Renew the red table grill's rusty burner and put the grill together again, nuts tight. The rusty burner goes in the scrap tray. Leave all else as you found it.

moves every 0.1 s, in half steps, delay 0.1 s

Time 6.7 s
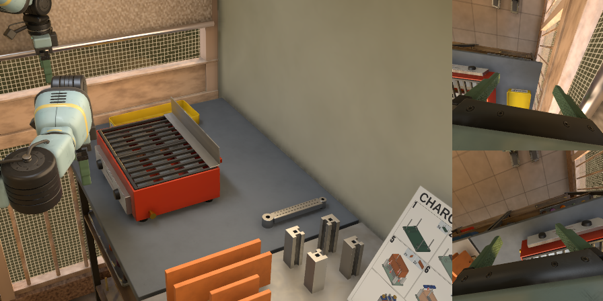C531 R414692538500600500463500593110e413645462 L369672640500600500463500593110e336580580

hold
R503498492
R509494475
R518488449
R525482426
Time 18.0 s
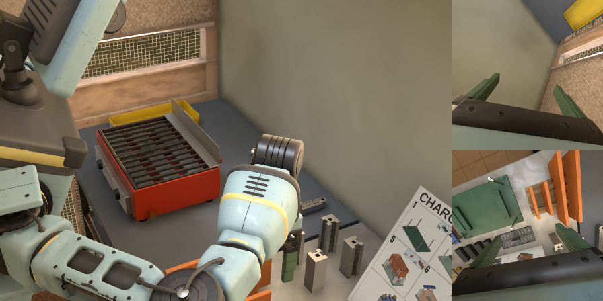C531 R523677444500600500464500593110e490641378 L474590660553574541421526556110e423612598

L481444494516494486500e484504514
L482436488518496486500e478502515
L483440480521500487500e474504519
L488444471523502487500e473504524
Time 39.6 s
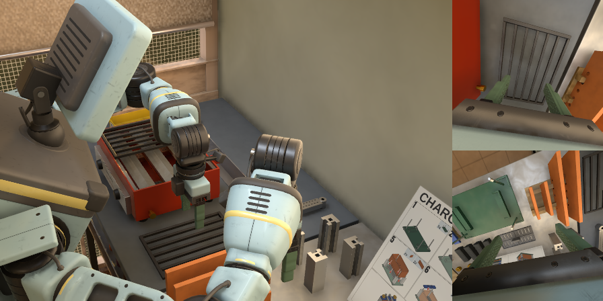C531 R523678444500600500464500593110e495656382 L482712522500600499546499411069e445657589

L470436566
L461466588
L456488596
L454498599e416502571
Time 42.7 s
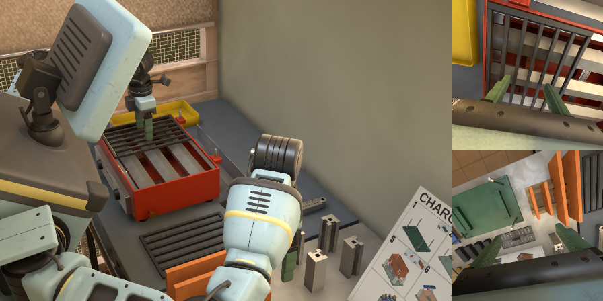C531 R523677444500600500464500593110e495656382 L442706610500600500546500411069e367662624

L500504500
hold
L500500500498500500460
L500500500500500500460
L500500500500500500460
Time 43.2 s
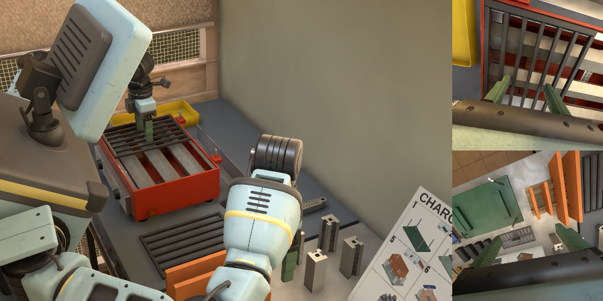C531 R523677444500600500464500593110e495656382 L442707610500600500546500411065e367662624

L500500500500500500490
L500500500500500500490
L500500500500500500490
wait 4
L500482500
L500460498
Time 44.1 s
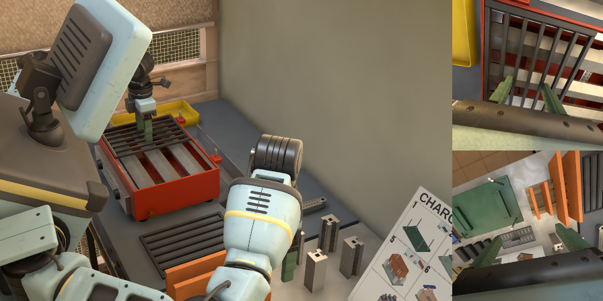C531 R523677444500600500464500593110e495656382 L442707610500600500546500411059e367662624

L506434487
L514420468
L528440438
L539474412e566476499
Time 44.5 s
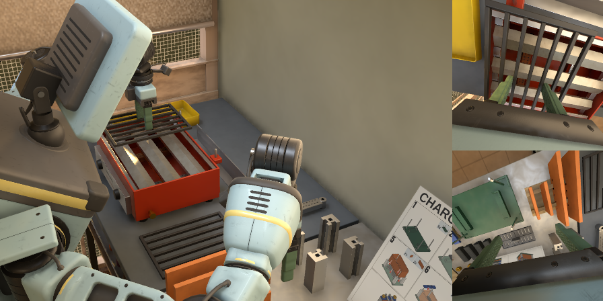C531 R523677444500600500464500593110e495656382 L444694605501600499546499411059e371660624

L545494399e578476496
L545496397e584476491
L545496397e591478484
L545494397e594476478
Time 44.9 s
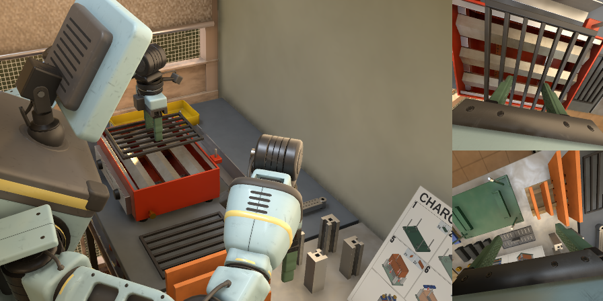C531 R523677444500600500464500593110e495656382 L454692584500600500546500411059e387655623

L545496397e599480469
L545496399500500498500e596480463
L545496399e595480455
L547494399e592480450
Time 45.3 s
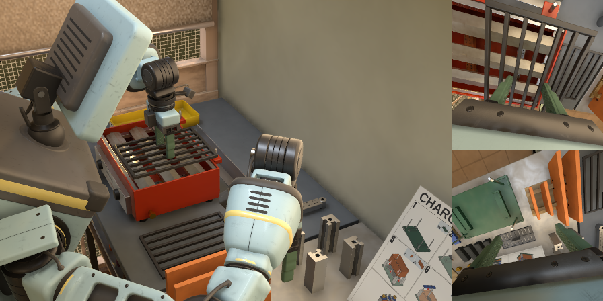C531 R523677444500600500464500593110e495656382 L464692562501600500547499411059e408651617

L547496397e593482440
L547496397e590484432
L545496397e583484427
L544500402e575486424
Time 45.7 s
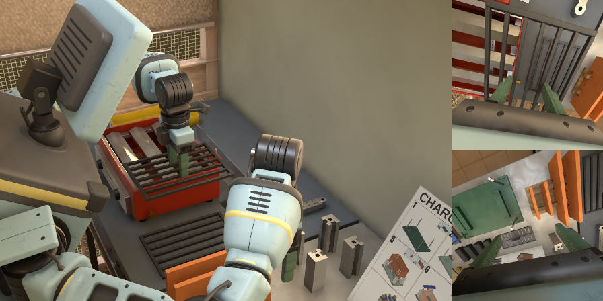C531 R524677444500600500464500593110e495656382 L475692540501600500546500411059e428647604

L539524412e565502429
L533552427e555522440
L521582457500500498500e536542467
Re500498500 L508600485e517552492
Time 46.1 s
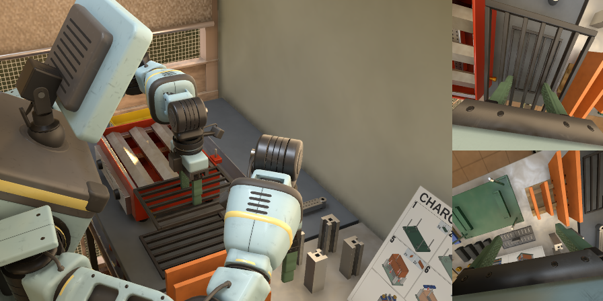C531 R523677444500600500464500593110e495656382 L483700522501600500546499411059e443648589

L500608500e507558505
L498604502e506556501
L498586500e504544499
L498562500
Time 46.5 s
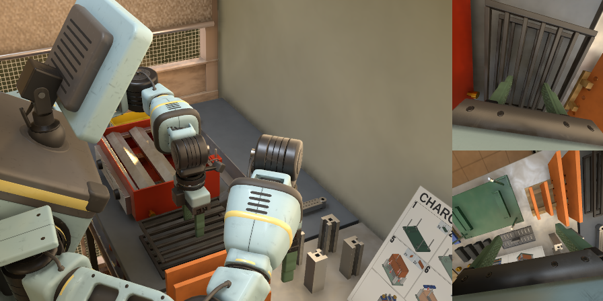C531 R523677444500600500464500593110e495656382 L483724521502600500546499411059e446660588

L498538500
L498522500
L500506500
hold
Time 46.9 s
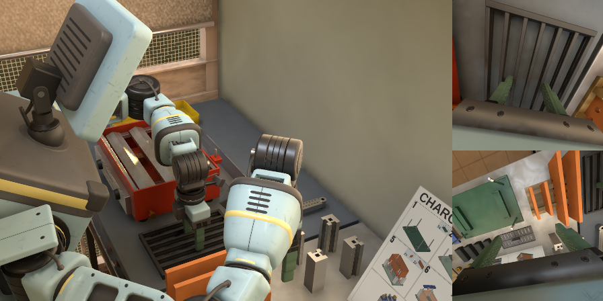C531 R523677444500600500464500593110e495656382 L483732521501600500546500411059e446665588

hold
L500498502
L500500502500500500510
hold
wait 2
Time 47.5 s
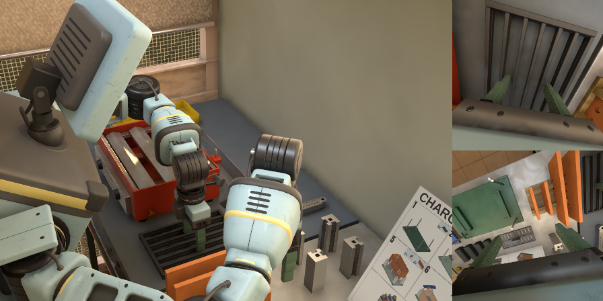C531 R523677444500600500464500593110e495656382 L483732521501600500546500411069e446665588

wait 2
L500482500
L500460500
L500430500
L498406500e494446503
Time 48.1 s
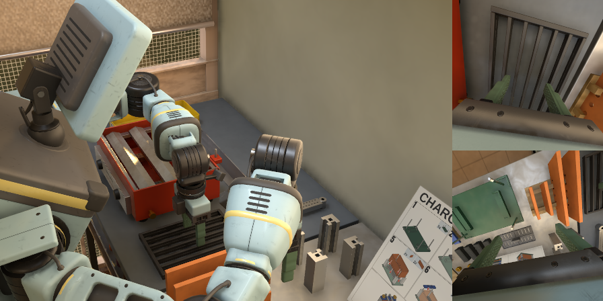C531 R523677444500600500464500593110e495656382 L483726521501600500546499411069e446663588

L495394507500496500500e489436507
L486400520500486500481
L467426545500468500500
L448458569500450500500
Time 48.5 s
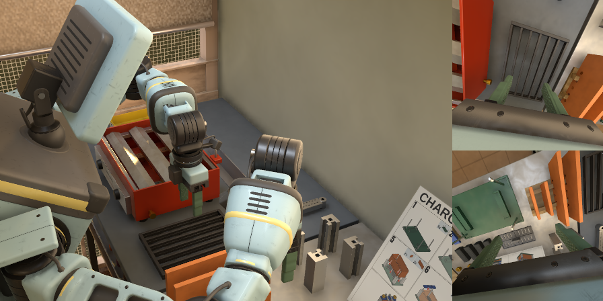C531 R523677444500600500464500593110e495656382 L481704524502600500553499415054e443652590

L438484585500440502500e425488576
L435496589498436502500e415494576
L435500589498434502500e408498570
L433504587500434502500
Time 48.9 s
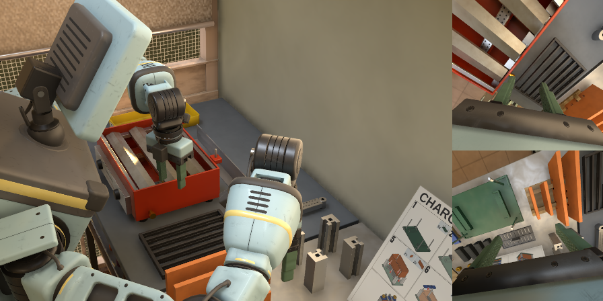C531 R523677444500600500464500593110e495656382 L467701542502600500585498447050e428648605

L435502587500436502500
L435502587500436502500
L435500589500436502500
L435500587500436502500e380514536
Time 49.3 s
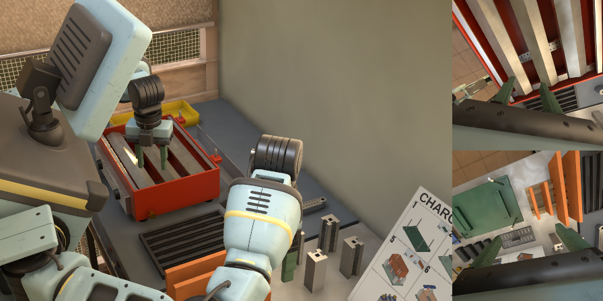C531 R523677444500600500464500593110e495656382 L453701561501600500600499492050e405651618

L435500587500436500500
L440502582500440502500
L454502564500454502500
L469500542500470502500
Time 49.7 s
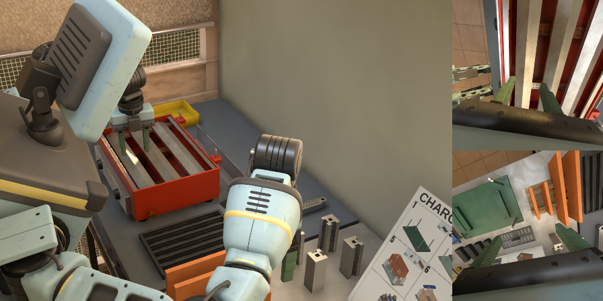C531 R523677444500600500464500593110e495656382 L439701579500600499593500537050e380655624

L486500520500484500500
hold
L500500500
hold
hold
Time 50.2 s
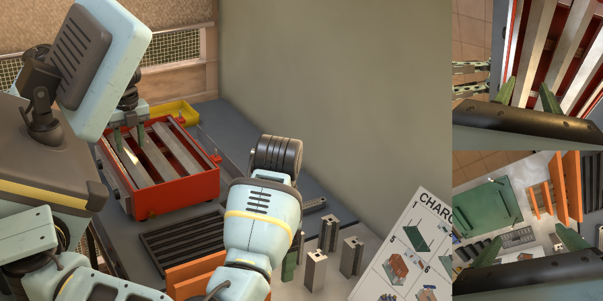C531 R523677444500600500464500593110e495656382 L436701583501600499589500547050e372658624

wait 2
L500514500
L500530502502500502500
L498536500
L498534498500502500500
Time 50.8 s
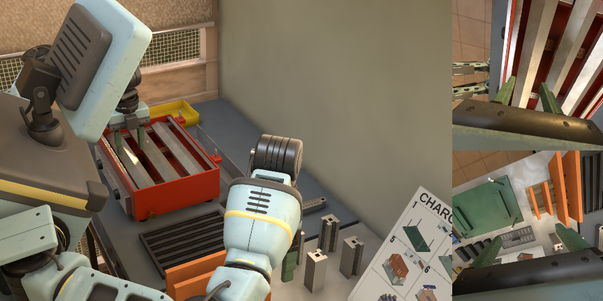C531 R523677444500600500464500593110e495656382 L436704583500600500589500546050e372658624

L498532498
L498528498
L498516498
hold
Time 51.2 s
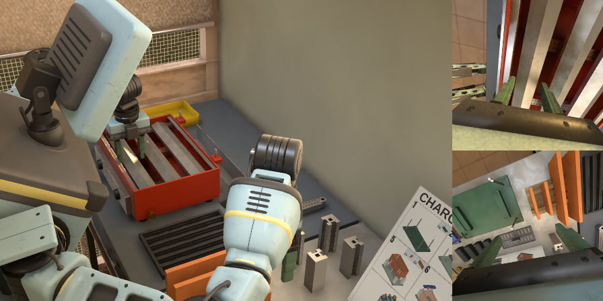C531 R523677444500600500464500593110e495656382 L436711583500600500589500546050e371661624

hold
L500502500500500500460
L500502500500500500460
L500500500500500500460
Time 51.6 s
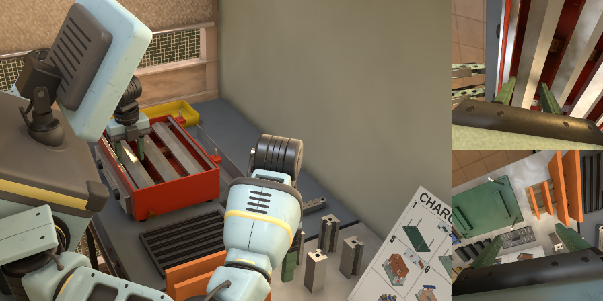C531 R523677444500600500464500593110e495656382 L436712583500600500589500546044e371661624

L500500500500500500490
L500500500500500500490
L500500500500500500490
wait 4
L500482500
L500458500
L502430500
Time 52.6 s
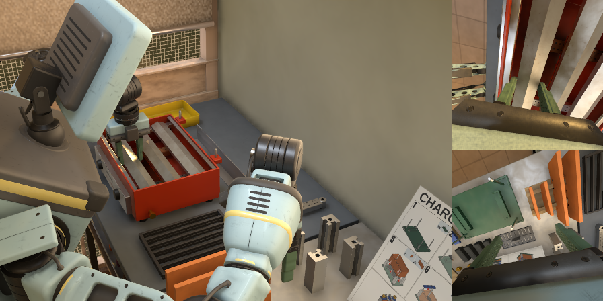C531 R523677444500600500464500593110e495656382 L436711583500600500589500546044e371661624

L505412493500504500500e514466498
L522422471500520500500
L541446446502540500500
L555474428502552500500
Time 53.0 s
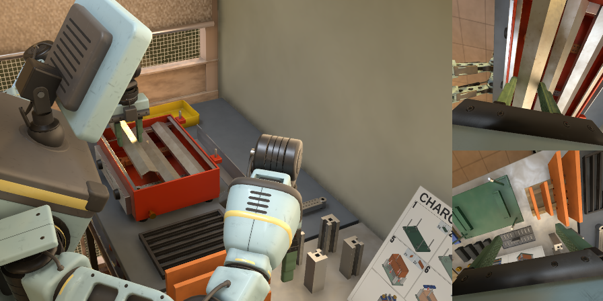C531 R523677444500600500464500593110e495656382 L438695580500600500592500540044e376654623

L560490420500558500500
L562498417498560500500e605470472
L562500417500562500500
L562500417500560498500
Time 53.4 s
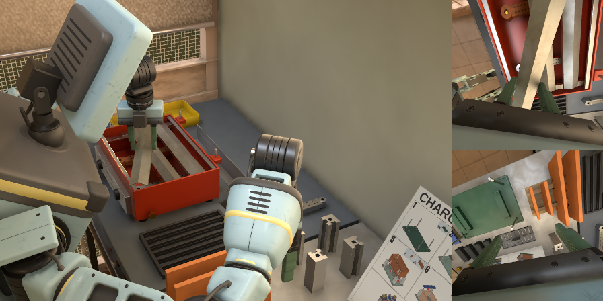C531 R523677444500600500464500593110e495656382 L450691564500600500600500499044e399647619

L562500417500560498500
L564498417500560500500e596492445
L562498417500560500500e589494440
L562500417500560498500e582496435
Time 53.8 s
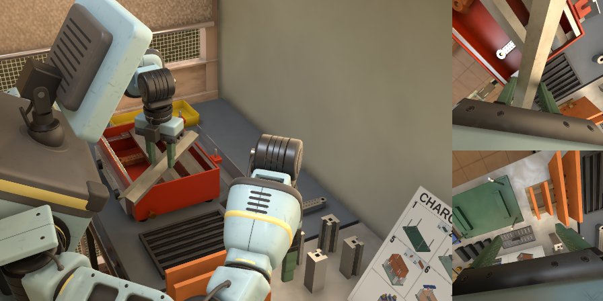C531 R523677444500600500464500593110e495656382 L464692546500600501589500455044e421645609

L562502417500560498500e578498429
L560516422500558500500e572510430
L555536428500552500500e564522433
L538570453500534498500e543536458
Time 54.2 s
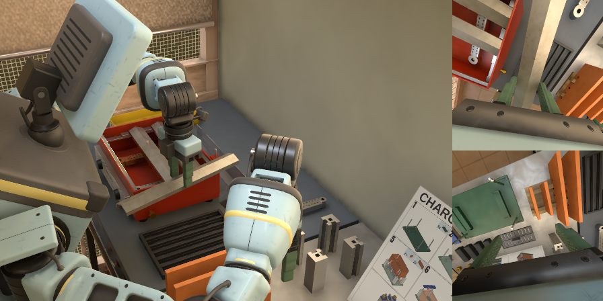C531 R523677444500600500464500593110e495656382 L477693528500600501561500420044e438645594

L517596478500516498500
L503610496
L498608500
L500590502498500500500
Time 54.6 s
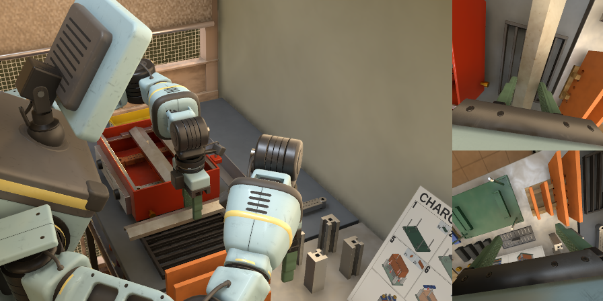C531 R523677444500600500464500593110e495656382 L483712521501600501546501411044e445655588

L500568502e502534500
L500544502e502516498
L498526500
hold
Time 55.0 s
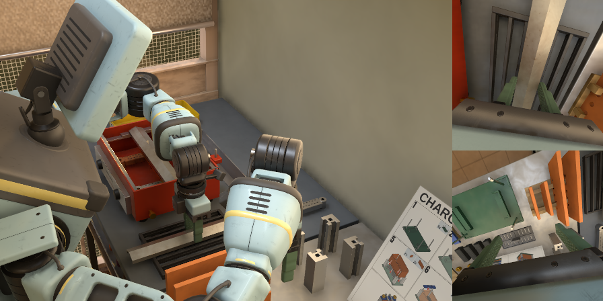C531 R523677444500600500464500593110e495656382 L483728522501600500546500411044e446664588

L498510500
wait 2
L498506500
L498504500500500500512
L500502500
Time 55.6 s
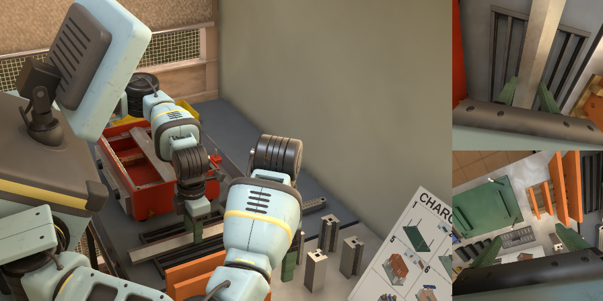C531 R523677444500600500464500593110e495656382 L483728522501600500546500411044e446664588

hold
hold
hold
hold
L500484500
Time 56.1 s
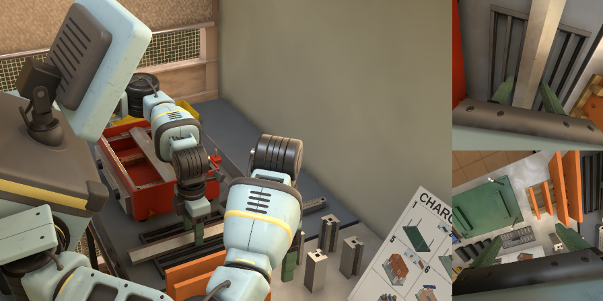C531 R523677444500600500464500593110e495656382 L483728522501600500546500411056e446664588

L500462500
L500434502
L499412504502498500500
L494404515502490500500e487446510
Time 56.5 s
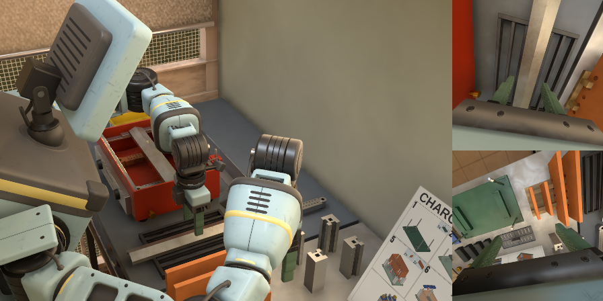C531 R523677444500600500464500593110e495656382 L483718522501600500546500411056e445660588

L486410530500480500500e473446524
L473438558498462500500
L464468581498448500500
L460490596500440502500
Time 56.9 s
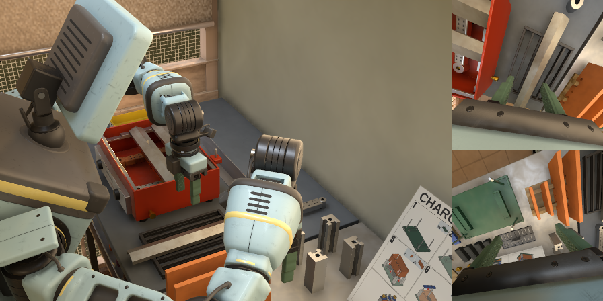C531 R523677444500600500464500593110e495656382 L479702531501600500564499423056e439650594

L458498598500436502500e422500569
L456502596500436500500e414498566
L456502596500436500500e409500560
L458502596500438502500
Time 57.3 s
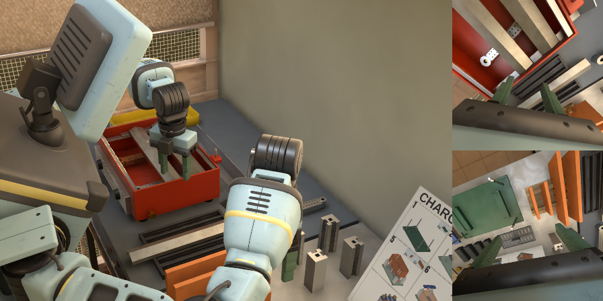C531 R523677444500600500464500593110e495656382 L469701551501600500592499460056e422650609

L460500596500438502500
L458500596500438500500
L458500596500438500500
L458500596500438502500
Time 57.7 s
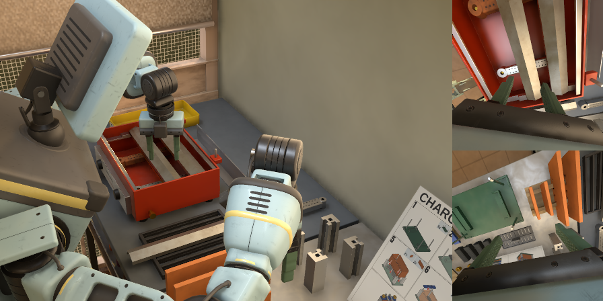C531 R523677444500600500464500593110e495656382 L460701572501600500600499506056e402653619

L463502589500442502500e419510516
L471502568500454500500
L481500543502470500500
L491498521
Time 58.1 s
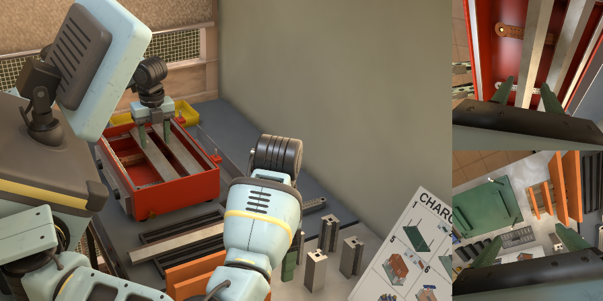C531 R523677444500600500464500593110e495656382 L452702589501600499590500543056e385655623

hold
L500500502500500500500
hold
hold
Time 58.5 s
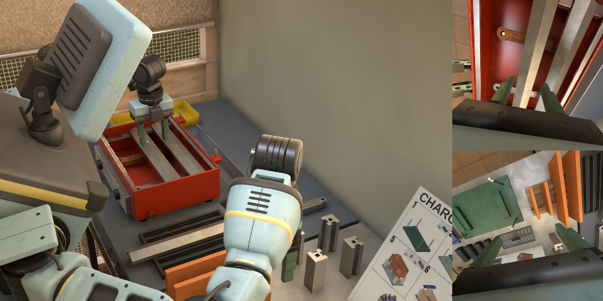C531 R523677444500600500464500593110e495656382 L452701591500600500589500546056e383656623

hold
L502500498
hold
L500500500
hold
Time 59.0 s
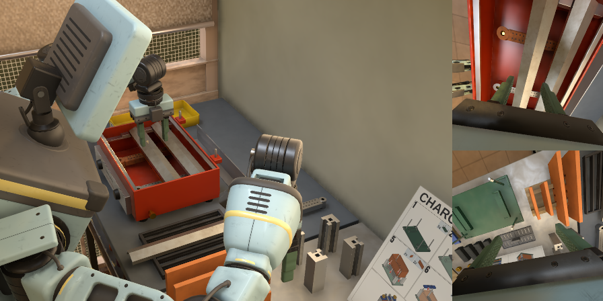C531 R523677444500600500464500593110e495656382 L452701591500600500589500546056e383656623

L500502500
L500514500
L498528500
L498536500
L498538500
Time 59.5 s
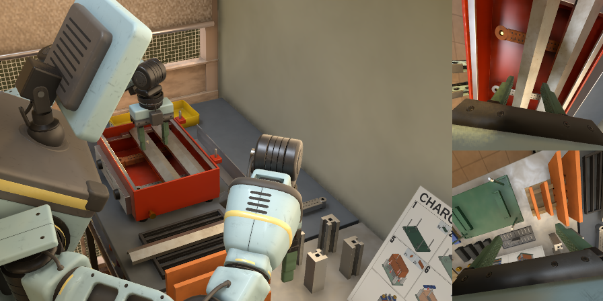C531 R523677444500600500464500593110e495656382 L452705591500600500589500546056e383657624

L500534500
L500528500
L500516500
hold
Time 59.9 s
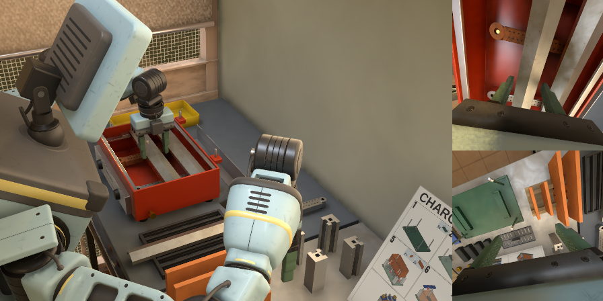C531 R523677444500600500464500593110e495656382 L451712591500600500589500546056e382659624

hold
L500498500500500500460
L500498500500500500460
L500500500500500500460
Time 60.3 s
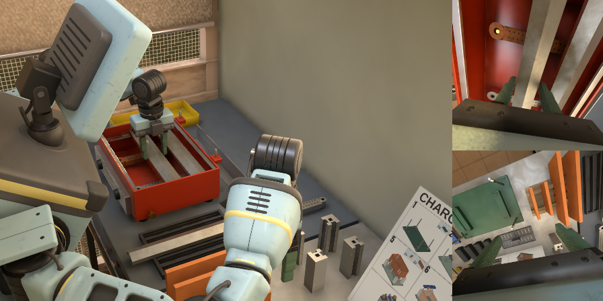C531 R523677444500600500464500593110e495656382 L451712591500600500589500546044e382660624

L500500500500500500490
L500500500500500500490
L500500500500500500490
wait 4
L500482500
L500460500
L502430498e502474498
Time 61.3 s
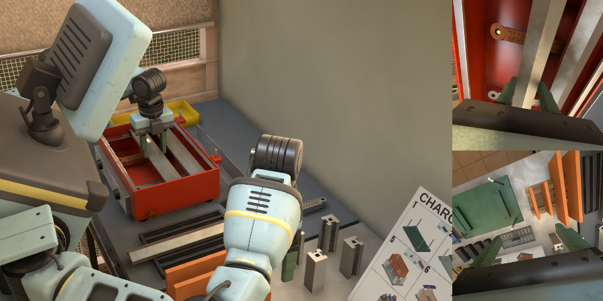C531 R523677444500600500464500593110e495656382 L451710591500600500589500546044e382659624

L503412494500504500500e511464494
L512420470500520500500
L525440444500538500500
L534468423500550500500
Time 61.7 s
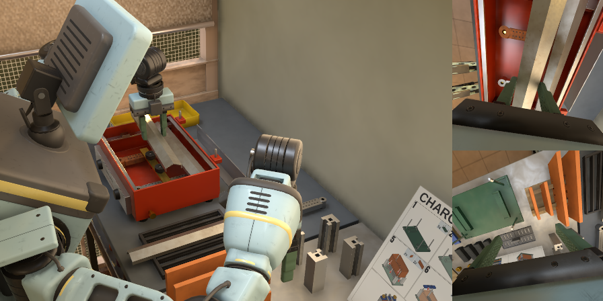C531 R523677444500600500464500593110e496656382 L453694587500600500593500537044e385653623

L539490412500556500500
L541500408500558500500e585478473
L541500408500560500500
L541498410500558498500
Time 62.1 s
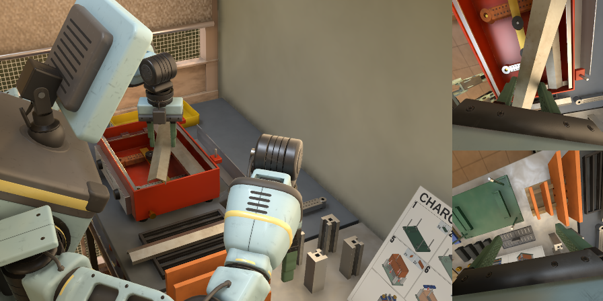C531 R523677444500600500464500593110e495656382 L462691568500600500600500496044e402648618

L541500410500558498500
L539498410500558500500e582490451
L539498408500558500500e581488443
L541498408500558500500e577490440
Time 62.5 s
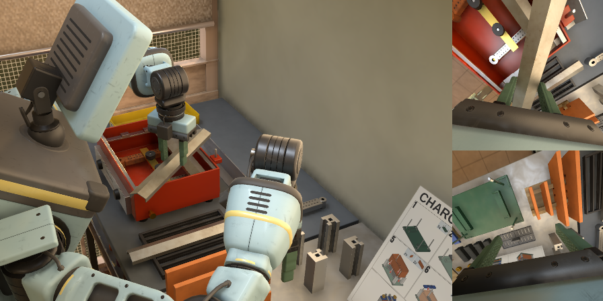C531 R523677444500600500464500593110e495656382 L471692549500600500588500453044e421646609

L541500408500560500500e574494434
L541508410500558498500
L537522414500554498500
L528554438500540500500
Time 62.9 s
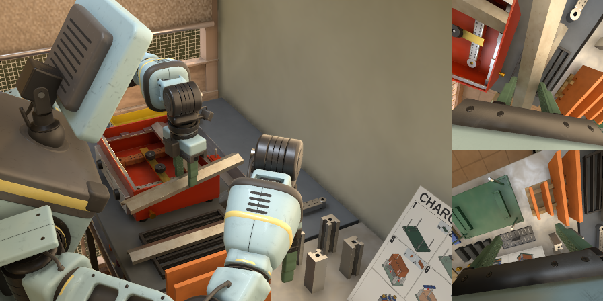C531 R523677444500600500464500593110e495656382 L480693529501600500560500420044e437645595

L515586464500524500500e529542476
L506606485e513550494
L500606498
L498588502500500500500
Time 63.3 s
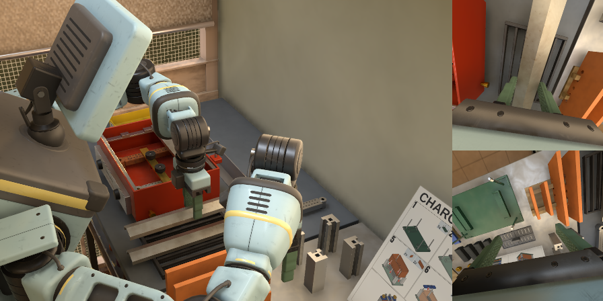C531 R523677444500600500464500593110e495656382 L483712522501600501546500411044e445654588

L498564502
L500540500
L500524500
L500510500
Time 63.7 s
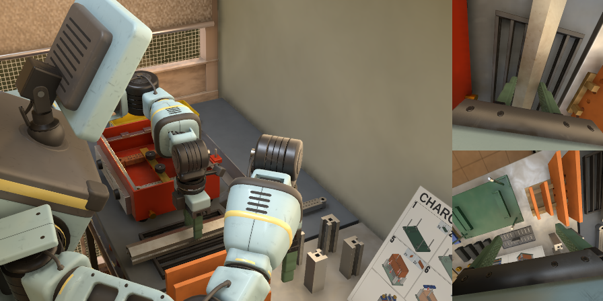C531 R523677444500600500464500593110e495656382 L483725522501600501546500411044e446663588

L500502500500500498500
hold
hold
L500502502500500498512
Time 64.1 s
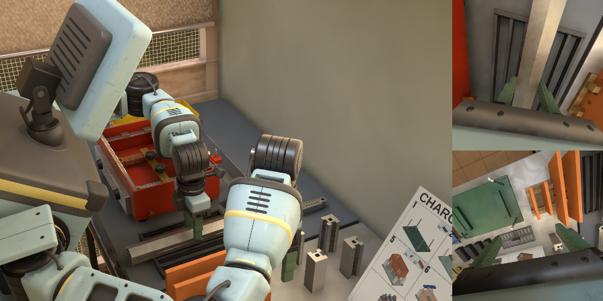C531 R523677444500600500464500593110e495656382 L483725522501600500546500411044e445663589

hold
hold
L500502500502500500500
hold
